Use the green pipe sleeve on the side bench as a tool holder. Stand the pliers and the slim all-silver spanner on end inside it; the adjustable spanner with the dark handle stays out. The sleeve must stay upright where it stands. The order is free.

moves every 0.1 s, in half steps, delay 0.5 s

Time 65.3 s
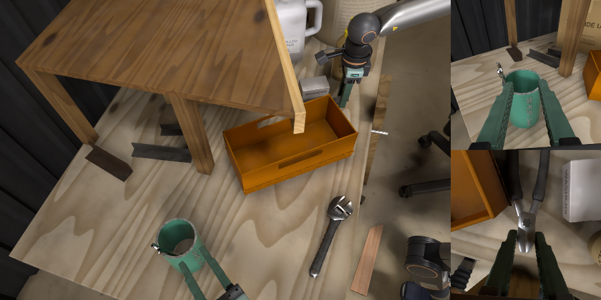C556 R553682410494600499508501600025e628613417 L467656295450528582585497553034e554634203

R497396500 L591476531506526519500
R499400499 L578478521508522517500
R500422500 L556486511508516512500
R500446500 L537492505504510507500
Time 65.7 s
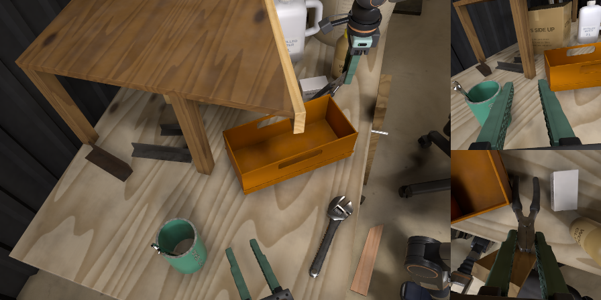C556 R553660411494600499508501600025e628604414 L490651301470522593595511528034e560637196

R499472501 L518494502
L506498500501502501500
hold
R500500500
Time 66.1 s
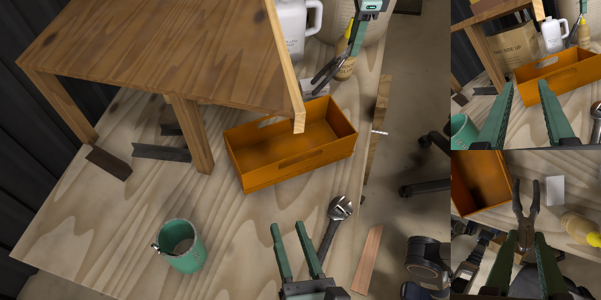C556 R553638410494600499508501600025e626597410 L508646307485514598597524511034e562640193

R500498497
R496494487
R490490471498498504500
R484486453497494506500
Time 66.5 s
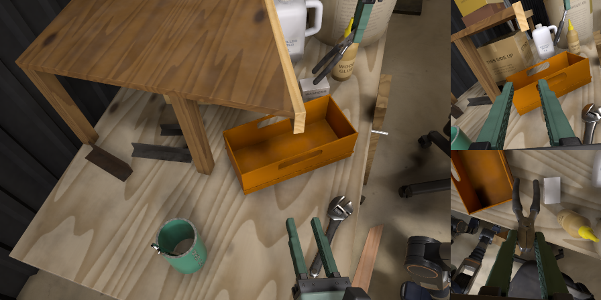C556 R553633411494600499508501600024e625596409 L512645307488512599596526509034e563641193

R482482438497494506500e488484484
R477482424497494506500e484482479
R473484411495492507500e481484479
R471490397494492508500e476486476
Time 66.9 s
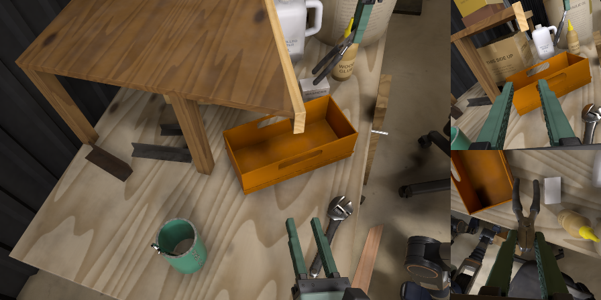C556 R553632409494600499508501600024e625595408 L512645307488512599596526509034e563641193

R471494394497494508500e473488473
R468500391498494510500e469488469
R467506389498494510500e468488465
R467512392498496510500
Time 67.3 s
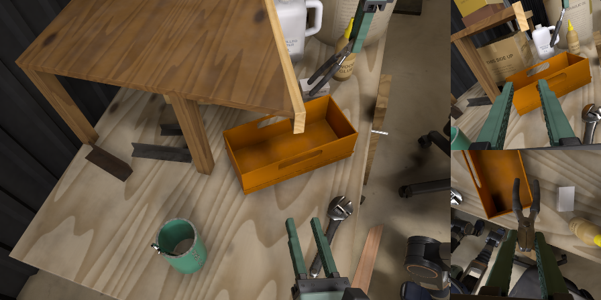C556 R548629394490599496503504600024e621592404 L512645307488512599596526509034e563641193

R464518395499496511500
R459524396499496514500
R455528397499496514500
R451534401501496516500
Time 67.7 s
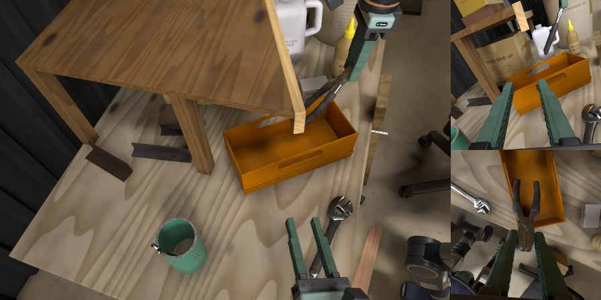C556 R541628371484599494498506600025e614589397 L512645307488512599596526509034e563641193

R446536408499496517500
R446534422498496518500
R446528438498496518500e472510458
R453524454499496517500
